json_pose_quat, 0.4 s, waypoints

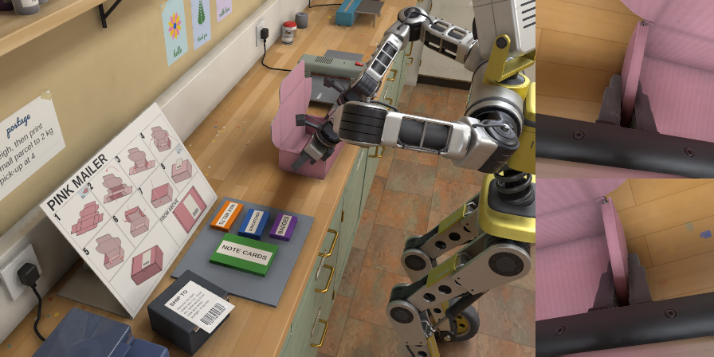R 510 -81 28, 57 -1 -82, -1 -100 0, 9. L 512 129 33, 58 -1 -82, -1 -100 0, 9. Base. Camera 132 1244 862, 31 -74 -60, -92 -39 0
{"right": {"position": [0.510, -0.081, 0.028], "rotation": [0.002, 0.954, -0.006, 0.299], "gripper": 0.009}, "left": {"position": [0.512, 0.129, 0.033], "rotation": [0.003, 0.953, -0.004, 0.302], "gripper": 0.009}, "base": [0.000, 0.000, 0.000]}

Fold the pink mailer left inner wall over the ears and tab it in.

{"right": {"position": [0.511, -0.080, 0.028], "rotation": [0.002, 0.954, -0.007, 0.299], "gripper": 0.014}, "left": {"position": [0.512, 0.129, 0.024], "rotation": [-0.002, 0.954, -0.004, 0.300], "gripper": 0.007}}
